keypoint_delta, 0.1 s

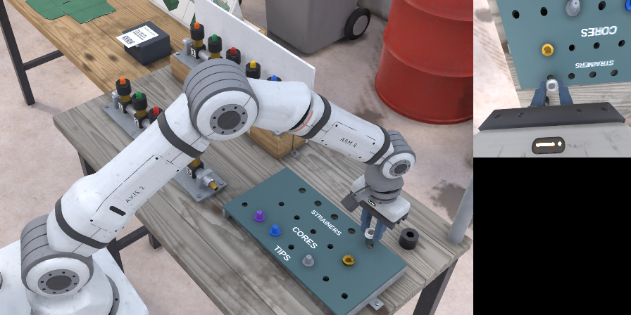R 276 960 763, 0 100 1, -63 0 77, 23. Base. Camera 1048, 0 70 72, 100 1 0

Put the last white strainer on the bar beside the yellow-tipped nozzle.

R472481517485500518514500483 B500500500
